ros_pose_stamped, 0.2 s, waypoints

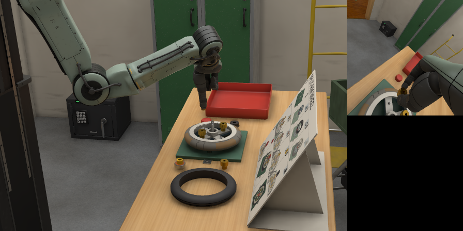R 388 383 137, 1 0 -100, -40 92 0, 6, tips 19 37 149, 21 72 150, 8 54 76, -13 52 68. Camera 1049 -1080 804, -42 81 -41, 89 45 -5
pose: {position: {x: 0.3882, y: 0.3829, z: 0.1370}, orientation: {x: -0.203, y: 0.979, z: 0.001, w: 0.003}}
gripper: {position: 0.0065}
thumb: {thumb_x: 0.0192, thumb_y: 0.0374, thumb_z: 0.1486}
index: {index_x: 0.0212, index_y: 0.0722, index_z: 0.1499}
middle: {middle_x: 0.0081, middle_y: 0.0536, middle_z: 0.0758}
ring: {ring_x: -0.0135, ring_y: 0.0515, ring_z: 0.0676}

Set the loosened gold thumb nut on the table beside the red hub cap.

pose: {position: {x: 0.3631, y: 0.4041, z: 0.1314}, orientation: {x: -0.070, y: 0.998, z: 0.000, w: 0.000}}
gripper: {position: 0.0000}
thumb: {thumb_x: 0.0217, thumb_y: 0.0524, thumb_z: 0.1445}
index: {index_x: 0.0233, index_y: 0.0575, index_z: 0.1450}
middle: {middle_x: 0.0080, middle_y: 0.0532, middle_z: 0.0765}
ring: {ring_x: -0.0135, ring_y: 0.0516, ring_z: 0.0676}
